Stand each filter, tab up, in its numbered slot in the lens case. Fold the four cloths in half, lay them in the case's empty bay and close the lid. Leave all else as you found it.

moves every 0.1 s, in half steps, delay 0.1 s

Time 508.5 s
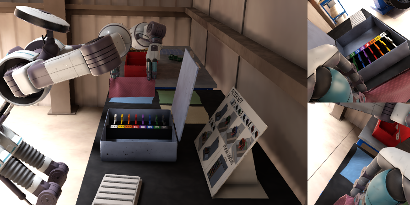C520 R455617683499600500496500600000t520557650i531567654m506568653e459562544 L503616683500600500497500600000t522447650i532429654m506432652e446600796

L500488500500500500500
R500498500
hold
hold
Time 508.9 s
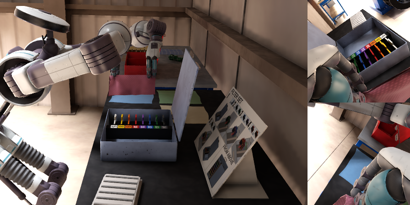C520 R455615683499600500496500600000t520557650i531567654m506568653e458562544 L503615683500600500497500600000t522447650i532429654m506432652e446599795

hold
hold
hold
hold
hold
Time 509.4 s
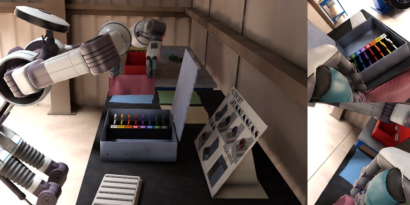C520 R455615683499600500496500600000t520557650i531567654m506568653e458562544 L503615683500600500497500600000t522447650i532429654m506432652e446599795

R503496490 L505498489
R507494477 L509494477
R513490461e480506467 L513492463
R516488452500502500500e473508456 L516488454
R519484444e470514452 L519486444
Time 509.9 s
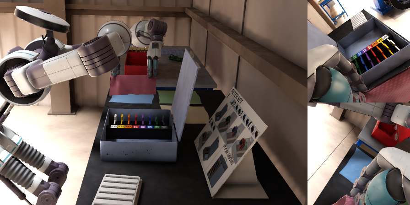C520 R457613678499600500496500600000t520557650i531567654m506568653e455563537 L505614678500600500497500600000t522447650i532429654m506432652e451598790

R520486438e468522448 L520486438
R522486434e464522445 L520488434
R518488434e462520447 L518490434
R516488433 L514490433
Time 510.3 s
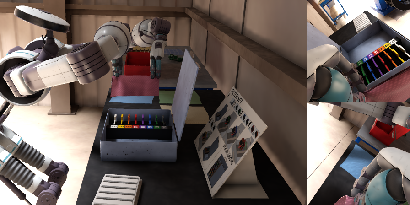C520 R461611664500600500497500600000t520557650i531567654m506568653e447568526 L509611665499600500497500600000t522447650i532429654m506432652e459595779

R512490433 L512492433
R510494431 L510496431e530486449
R511498427 L509498429
R509498425e448522449 L507498426
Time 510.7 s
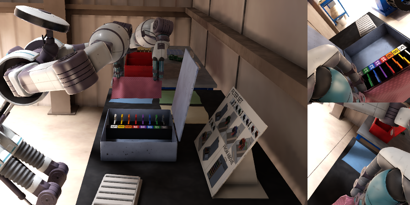C520 R464609650500600500497500600000t520557650i531567654m506568653e438574515 L511609651499600500497500600000t522447650i532429654m506432652e466592768

R505500426500500500500 L505500426
R505500426 L503500428m500505498
R505500428 L503502428e523490446
R507500426 L505502426e521484444
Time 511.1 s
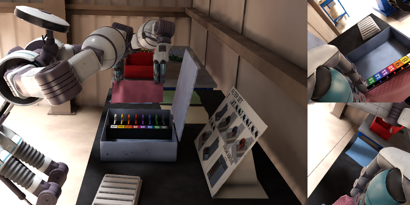C520 R465609634500600501497499600000t520557650i531567654m506568653e426580505 L512610635499600500497500600000t522447650i532430654m506432652e471591756

R505500426 L505500426
R505500426 L505502426
R505500428 L503502426
R505500428e447518471 L503502426e516490437
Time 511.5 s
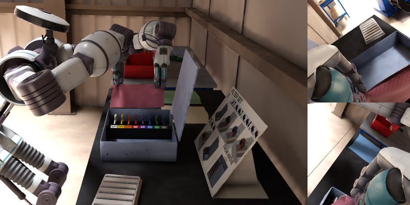C520 R466609618500600501497499600000t520557650i531567654m506568653e415586498 L513610620499600500497500600000t522447650i532430654m506432652e476589743

R505502426e447516473 L505500426e516486435
R505500426 L505500426e512486437
R505500426 L503502426
R505500428 L505500426
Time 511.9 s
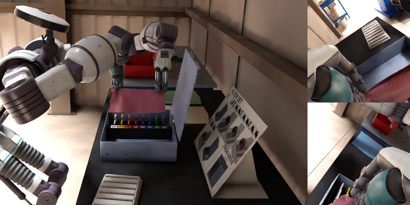C520 R467609603500600501497499600000t520557650i531567654m506568653e404590493 L514610604499600500497500600000t522447650i532430654m506432652e478586729

R505502428 L505500426
R507500426 L505500426
R507500426 L503502426e502488434
R505502428 L505502426m501505498
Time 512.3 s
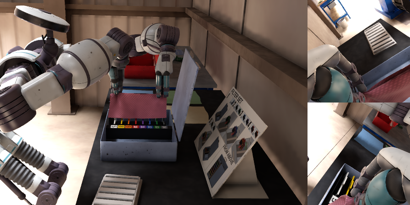C520 R468609587500600500497500600000t520557650i531567654m506568653e395594490 L515610589499600500497500600000t522447650i532430654m506432652e479585714

R504502430 L505500428
R504502436e482508498 L504504436e495482439
R505504446e473510493 L503508446e490468450
R503510458e476506495 L503510458e490464467
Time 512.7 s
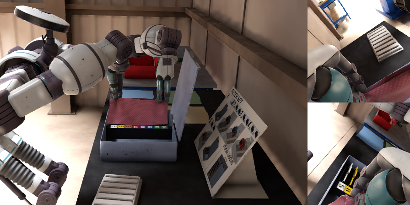C520 R468610573500600500497500600000t520557650i531567654m506568653e388597488 L516611574499600500497500600000t522447650i532430654m506432652e478581701

R502512468 L502514468e491472477
R501516476 L501514474e494484479
R501520478 L503522478
R503524478 L502524480
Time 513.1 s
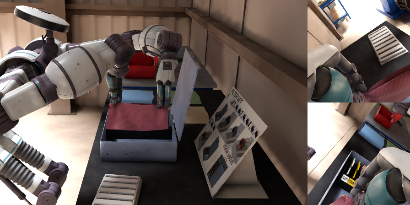C520 R469612567500600500497500600000t520557650i531567654m506568653e385598487 L516613568500600500497500600000t522447650i532430654m506432652e477577696

R502526480 L500526482
R502528486 L500528484
R499530488 L499530488
R499530490 L501532490
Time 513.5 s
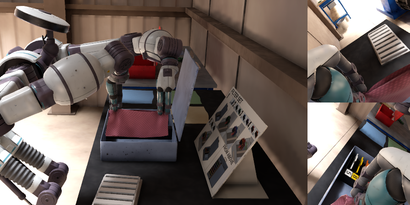C520 R469619562500600500497500600000t520557650i531567654m506568653e382601486 L516619564500600500497500600000t522447650i532430654m506432652e477581693

R501530492 L501530492
R501528492 L501528492
R501524492 L499524492e501506494
R498514496 L499516494
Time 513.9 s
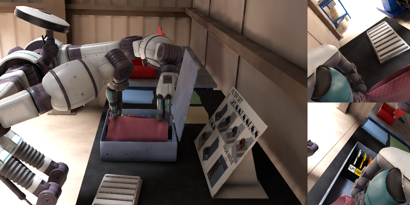C520 R469625560500600500498500600000t520557650i531567654m506568653e379602486 L516626562500600500497500600000t522447650i532430654m506432652e478585691

hold
hold
hold
hold
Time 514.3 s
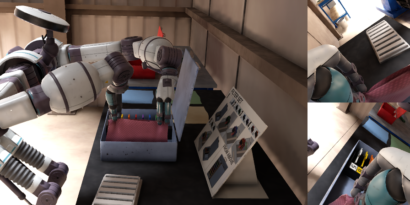C520 R469626560500600499498501600000t520557650i531567654m506568653e379602486 L516627561500600500497500600000t522447650i532430654m506432652e478584691

hold
hold
hold
R500500500502500500500
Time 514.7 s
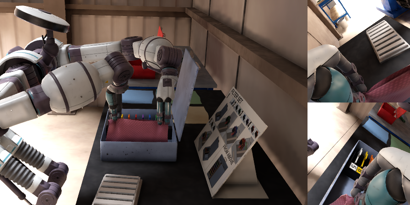C520 R469626560500600499498501600000t520557650i531567654m506568653e379602486 L516627561500600500497500600000t522447650i532430654m506432652e478584691

hold
hold
hold
hold
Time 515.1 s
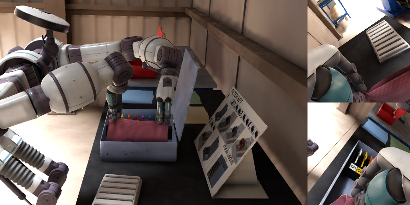C520 R469626560500600500497500600000t520557650i531567654m506568653e379602486 L516627561500600500497500600000t522447650i532430654m506432652e478584691

hold
hold
hold
R500504498 L500504498
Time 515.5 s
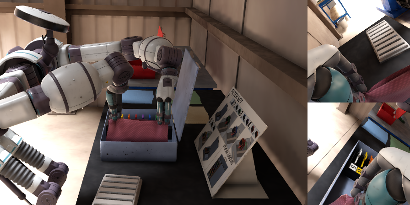C520 R469626560500600500498500600000t520557650i531567654m506568653e379602486 L516627561500600500497500600000t522447650i532430654m506432652e478584691

R500508496 L500508496
R502512496 L500512496
R502512496 L500512496
R500510496 L502510496
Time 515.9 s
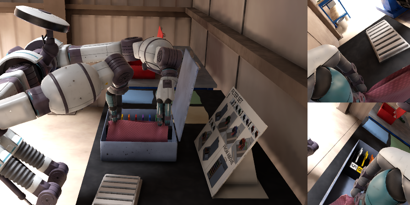C520 R469628560500600500498500600000t520557650i531567654m506568653e378602486 L516629561500600500497500600000t522447650i532430654m506432652e478586691

R500510496 L502510496
R500510496 L500510496
R500510496 L500512496
R500510496 L500512496
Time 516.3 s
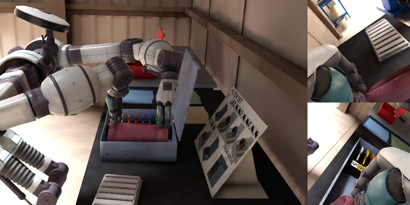C520 R469630559500600500498500600000t520557650i531567654m506568653e377603486 L516631560500600500497500600000t522447650i532430654m506432652e478587690

R500512496 L500512496
R500512496 L500510496
R500512496 L500510496
R500512496 L500510496
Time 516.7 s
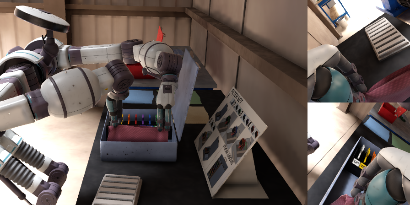C520 R469632558500600500498500600000t520557650i531567654m506568653e377603486 L516633559500600500497500600000t522447650i532430654m506432652e478588689

R500512498 L500512498
R500510500 L500512500
R500510502500498500500 L500512502
R500510502 L500510504
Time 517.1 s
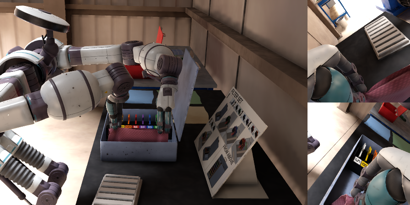C520 R469635558500600500497500600000t520557650i531567654m506568653e376604486 L516636559500600500497500600000t522447650i532430654m506432652e478590689

R500510504 L501510506
R499510506 L501510508e501494508
R499508508 L501510508e501498510
R499508510 L499508508
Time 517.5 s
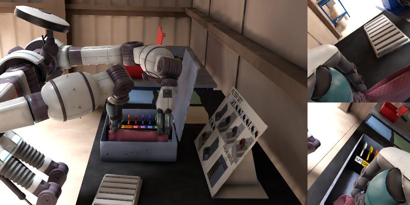C520 R469637558500600500497500600000t520557650i531567654m506568653e376604486 L517638560500600500497500600000t522447650i532430654m506432652e478590691

R499508510 L499506508
R501508510 L499506510
R501506508 L499508510
R499506510 L499508510
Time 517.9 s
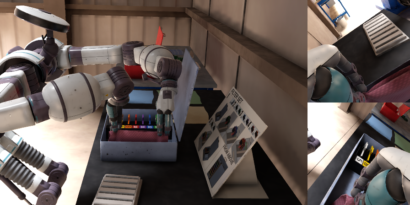C520 R469638560500600500497500600000t520557650i531567654m506568653e377604486 L516639562500600500497500600000t522447650i532430654m506432652e479591692

R499506510 L501508510
R499506510 L501506510
R499508510 L501506510
R499508510 L499506508
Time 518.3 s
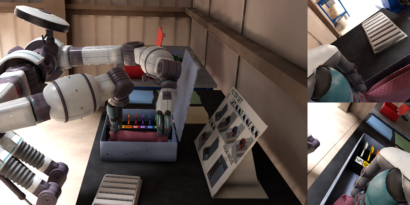C520 R469640563500600500497500600000t520557650i531567654m506568653e378604486 L516641564500600500497500600000t522447650i532430654m506432652e479592695

R501508510 L499508508
R501506508 L499508510
R499506508 L501506510
R499508510 L501506510
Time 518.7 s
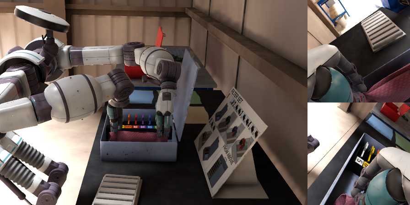C520 R469641564500600500497500600000t520557650i531567654m506568653e378604486 L516642566500600500497500600000t522447650i532430654m506432652e480593697

R499508510 L499506510
R499508508 L499508510
R501506508 L499508510
R501506510 L499508508
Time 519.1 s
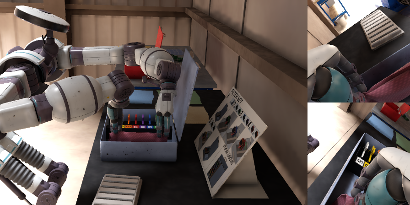C520 R469643566500600500497500600000t520557650i531567654m506568653e379604486 L516644568500600500497500600000t522447650i532430654m506432652e480594700

R499506510 L499506508e501498506
R499508510 L501508510e501496508
R499508510 L501506510
R499506510 L501506510
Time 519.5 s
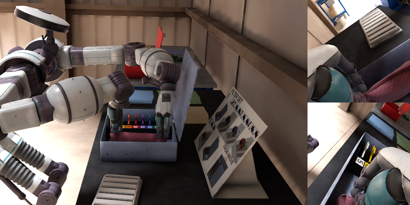C520 R469645568500600500497500600000t520557650i531567654m506568653e380604486 L516645570500600500497500600000t522447650i532430654m506432652e480593702

R499506508 L499508510
R499506508 L499508510
R499508510 L499508508
R499508510 L499506508
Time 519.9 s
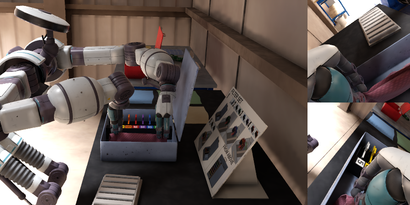C520 R469646570500600500497500600000t520557650i531567654m506568653e380604486 L516647572500600500497500600000t522447650i532430654m506432652e480594704

R499508508 L499508510
R501506508 L501508510
R501506510 L501508510
R501508510 L501506510
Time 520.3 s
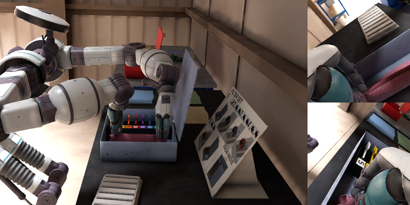C520 R469647572500600500497500600000t520557650i531567654m506568653e381604486 L516648574500600500497500600000t522447650i532430654m506432652e481595706

R499508510 L499506510
R499506510 L499508508
R499506510 L499508508
R499508508 L501506510
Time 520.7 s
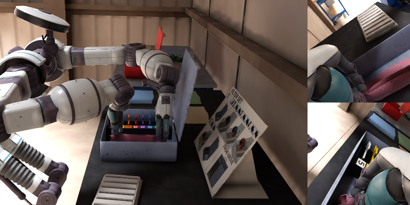C520 R469649574500600500497500600000t520557650i531567654m506568653e382604486 L516650576500600500497500600000t522447650i532430654m506432652e481596708

R499508508 L501506510
R499506510 L501508510
R499506510 L499508510
R499508510 L499506510
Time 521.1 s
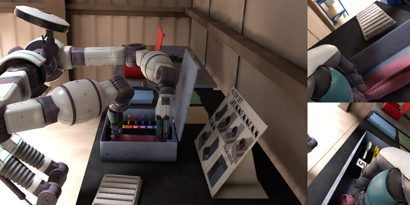C520 R469650576500600500497500600000t520557650i531567654m506568653e383604487 L516651578500600500497500600000t522447650i532430654m506432652e481597710

R499508508 L499506508
R501508508 L499508508e499494510
R501508508 L499508508e499494510
R499508510 L501508508e499500510
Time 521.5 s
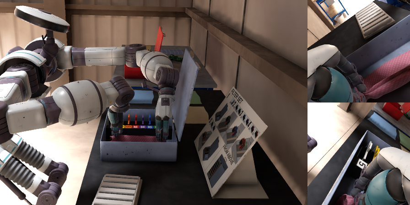C520 R469652578500600500497500600000t520557650i531567654m506568653e384604487 L516653580500600500497500600000t522447650i532430654m506432652e481597712

R499508508 L501510510e501508506
R499508508 L501508510
R499508508 L499508508
R499508508 L499508506
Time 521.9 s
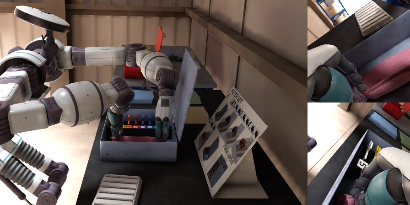C520 R469654580500600500497500600000t520557650i531567654m506568653e385604487 L516655582500600500497500600000t522447650i532430654m506432652e481598714

R499508508 L499510506
R499510508 L499510508
R501510506 L499510508
R499510506 L501510508
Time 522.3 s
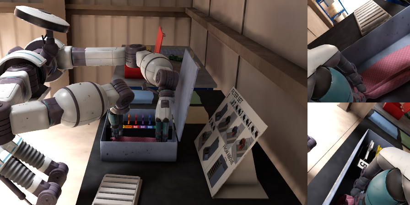C520 R468656582500600500497500600000t520557650i531567654m506568653e386604487 L516657583500600500497500600000t522447650i532430654m506432652e481599715

R499510506 L501510506
R499508506 L500508504
hold
hold
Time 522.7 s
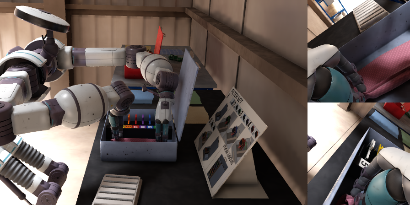C520 R469658583500600500497500600000t520557650i531567654m506568653e387604487 L516659584500600500497500600000t522447650i532430654m506432652e481600716

L500498500
Rt505518492i498484493m500495498 Lt503480491i497516493m500503498
Rt503502498i498496497m500502500 Lt501495498i498506497m500497500
Rt502485502i499508500m500509501 Lt500511502i498495500m500491502
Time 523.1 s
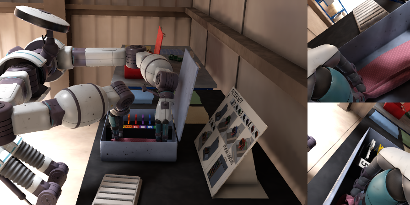C520 R468658583500600500497500600000t520557650i531567654m506569653e387604487 L516658584500600500497500600000t521447650i530429654m506431652e481600716

Rt502480503i499512501m500510502 Lt500516503i500492501m500490503
Lt500518503i500490501m499492502
Lt500509502i500495501
Rm500501500 Lt500502500m500499500
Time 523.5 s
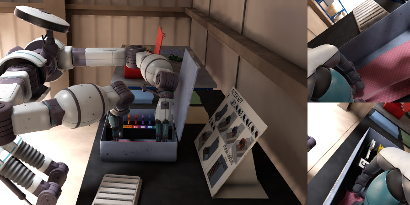C520 R469658583500600500497500600020t522538653i530578655m506579655e387604487 L516658584500600500497500600022t521463653i530421654m506421655e481600716

hold
Li500501500
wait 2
R500492502t500498500i500502500m500502500 L500494502t500502500i500498500m500498500
R500486504t500496500i500504500m500504500 L500486504t500504501i500496500m500496500
R499482506 L501482506t500504500
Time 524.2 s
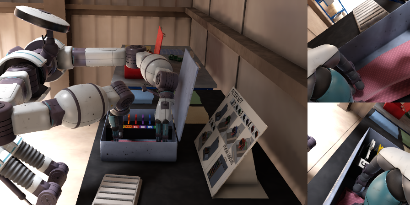C520 R469657583500600500497500600024t522536653i530580655m506580655e387604487 L516658584500600500497500600024t521464653i530420655m506419655e481600717

R499484506e506490501 L499482508
R501484506t500499500 L499484508
R501484506 L499484508
R499482508 L499486508
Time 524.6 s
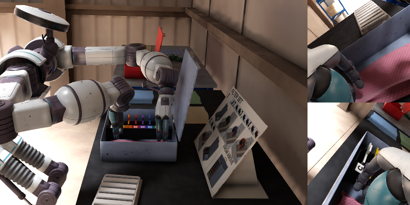C520 R469653584500600500497500600030t522533653i530583655m506583655e388603487 L516654586500600500497500600030t521467653i530417655m506417655e480598718

R499480510 L501478508500498500500
R499478512 L501476512
R500476514 L500476514
R500476514 L500476514e499484512
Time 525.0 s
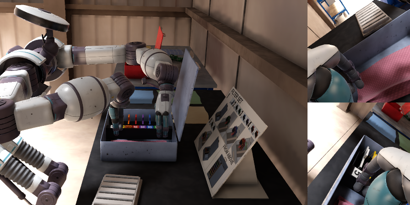C520 R468649586500600500497500600030t522533653i530583655m506583655e390602488 L516650588500600500496500600030t521467653i530417655m506417655e480596720

R500476514e514490504 L500476514e498482514
R499476512 L500474514e499486510
R501470512 L499470512e497484512
R498468514 L498466514e497480510
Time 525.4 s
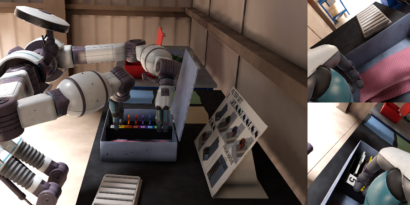C520 R468643589500600500497500600030t522533653i530583655m506583655e392600488 L516644591500600500496500600030t521467653i530417655m506417655e480592723

R500460516 L500460516
R500458516 L502460518
R500458516 L500460518
R500460516 L500458516
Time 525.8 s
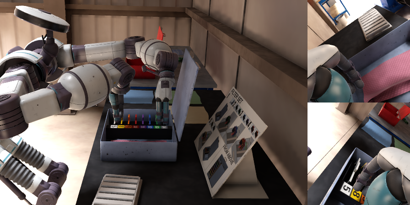C520 R468635593500600500497500600030t522533653i530583655m506583655e395598489 L516636594500600500496500600030t521467653i530417655m506417655e479588726

R500460516 L498458516
R500466514e512494501 L500464514e495478509
R501472512498500500500e513486506 L501472512e493482507
R499486506 L499484506e498488504
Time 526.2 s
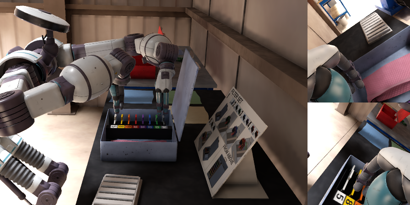C520 R468627596500600500497500600030t522533653i530583655m506583655e399596490 L515628598500600500496500600030t521467653i530417655m506417655e478585728

R500494504
hold
hold
hold
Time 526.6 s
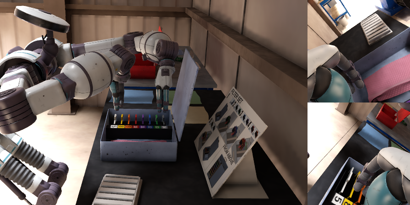C520 R468626597500600500497500600030t522533653i530583655m506583655e399595491 L515627598500600500496500600030t521467653i530417655m506417655e478584728

hold
R499500510t500499500i500501500m500501500 L501500512t500501500i500499500m500499500
R497500524t500495500i500505500m500505500 L499500524t500505500i500495500m500496500
R497500540500500498500t500494500i500506500m500506500 L497500540t500506501i500494500m500494500
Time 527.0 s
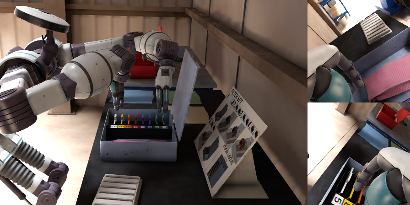C520 R468626599500600500496500600033t521531653i530585655m506585655e401595491 L515627600500600500496500600033t521469653i530415655m506415655e478584731

R498500552500500496500 L498500552
R494500564501500494500 L498500566500500502500t500502500e487506561
R493500576501500494500 L497500576e481502570
R492500584501500494500 L494500586e479504574
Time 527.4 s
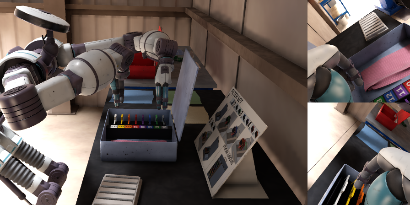C520 R467626612503600500497501600042t521527653i530589655m506589655e409592494 L514627613500600500496500600042t521473653i530411655m506410655e475585743

R491500590501500494500 L493500590e474508579
R493500590503500492500 L495500592e472510577
R493500590503500492500 L495498590e471510573
R491500588501500494500 L495502590e467510575
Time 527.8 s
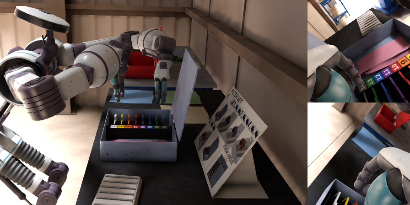C520 R466626628507600500497500600042t521527653i530589655m506589655e419587500 L513627630500600499496501600042t521473653i530411655m506410655e471587755

R491498590501500494500 L495500590e465508570
R491500592503500492500 L495500592e464510568
R493500590503500492500 L495500590e462510566
R495500588503500492500 L497502590e462510560
